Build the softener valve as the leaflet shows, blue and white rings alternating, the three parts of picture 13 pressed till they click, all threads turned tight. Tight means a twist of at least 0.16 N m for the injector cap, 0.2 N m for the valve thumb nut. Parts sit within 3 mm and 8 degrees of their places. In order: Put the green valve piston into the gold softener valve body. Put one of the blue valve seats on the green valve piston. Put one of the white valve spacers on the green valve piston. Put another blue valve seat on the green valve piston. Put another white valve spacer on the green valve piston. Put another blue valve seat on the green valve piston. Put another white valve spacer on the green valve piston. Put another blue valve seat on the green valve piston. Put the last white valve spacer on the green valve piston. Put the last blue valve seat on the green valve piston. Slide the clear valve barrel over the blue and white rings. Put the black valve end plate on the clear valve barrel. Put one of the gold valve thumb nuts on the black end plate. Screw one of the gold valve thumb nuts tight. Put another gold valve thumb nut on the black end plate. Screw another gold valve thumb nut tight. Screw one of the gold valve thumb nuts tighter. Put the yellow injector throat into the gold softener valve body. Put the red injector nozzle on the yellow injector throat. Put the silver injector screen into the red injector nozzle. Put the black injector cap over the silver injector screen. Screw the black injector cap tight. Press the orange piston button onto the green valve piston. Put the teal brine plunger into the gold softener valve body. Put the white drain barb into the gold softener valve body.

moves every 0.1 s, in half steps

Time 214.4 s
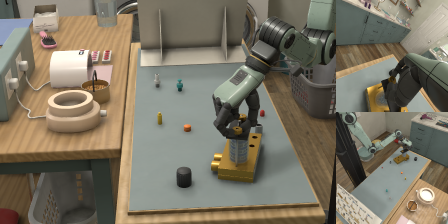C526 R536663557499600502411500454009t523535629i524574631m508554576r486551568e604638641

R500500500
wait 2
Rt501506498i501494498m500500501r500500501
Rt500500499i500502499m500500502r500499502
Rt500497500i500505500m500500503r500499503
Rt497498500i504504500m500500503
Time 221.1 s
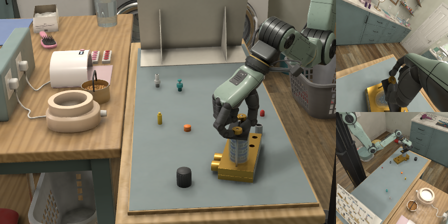C526 R536663557499600502411500454014t520533629i527578631m508554584r486550575e604638641

Rt487504500i511495500
Rt492505500i506494500
Rt499507499i500493499
Rt505509498i496492497
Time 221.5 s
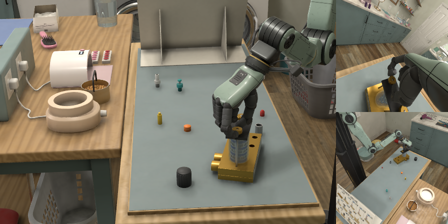C526 R536663557499600502411500454003t509539629i537570631m508554584r486550575e604638641

Rt506508498i495492497
Rt506505499
Rt506504499i495495498
Rt507504498
Rt508504498i494496497
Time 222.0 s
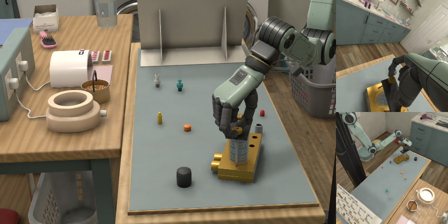C526 R536663557499600502411500454004t512539629i534570631m508554584r486550575e604638641

Rt509505497i494495496
Rt509505497i494495497
Rt509506497i495494497
Rt508506497i496493497
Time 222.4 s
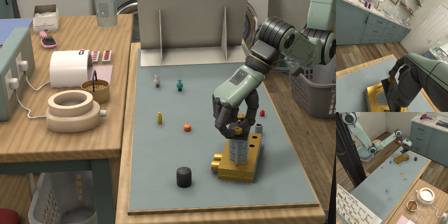C526 R536663557499600502411500454008t519537630i527574632m508554584r486550575e604638641

Rt507507497
Rt503499499i499501499
Rt501497499i500504499
Rt499498499i501504499
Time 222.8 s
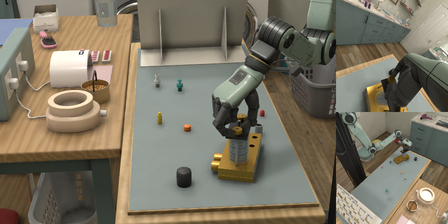C526 R536663557499600502411500454012t523534629i524576631m508554584r486550575e604638641

Rt495499500i506502500
Rt489501500i510498500
Rt487503500i513495500
Rt490504500i508494500
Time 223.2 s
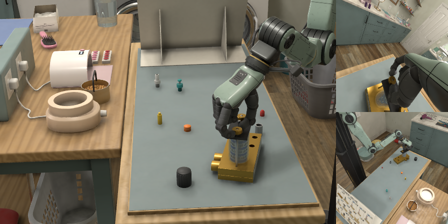C526 R536663557499600502411500454011t512534629i535576631m508554584r486550575e604638641

Rt497506499i503494499
Rt503508499i497493498
Rt506509498i495492497
Rt506506499i495494498
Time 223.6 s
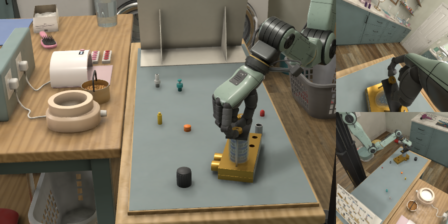C526 R536663557499600502411500454002t510540629i536569630m508554584r486550575e604638641

Rt506505499
Rt507504498i495495497
Rt508504498i495495497
R500502500t508504497i494495497
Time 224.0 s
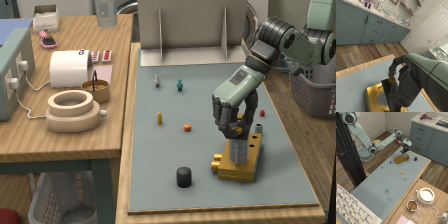C526 R536663557499600502411500454005t513538629i533571631m508554584r486550575e604638641

Rt509505497i495495497
Rt509506497i495495497
Rt508506497i495494497
Rt507506497
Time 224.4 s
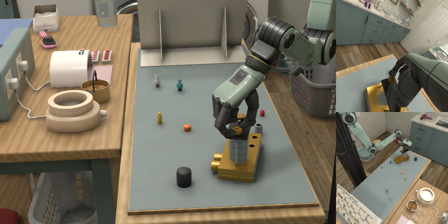C526 R536663557499600502411500454008t521536629i526574632m508554584r486550575e604638641

Rt503499499i498500499
Rt501498499i500503499
Rt500497499i500504499
Rt497498500i504503500
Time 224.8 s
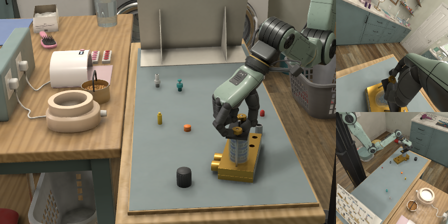C526 R536663557499600502411500454012t523534629i524576631m508554584r486550575e604638641

Rt491500500i508500500
Rt487502500i512496500
Rt488504500i511495500
Rt494505500i505494500
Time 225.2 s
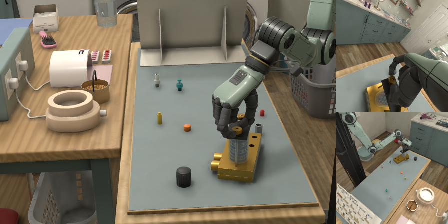C526 R536663557499600502411500454010t510535629i537575631m508554584r486550575e604638641

Rt501507499i499493499
Rt505509499i495491498
Rt507507499i495493498
hold
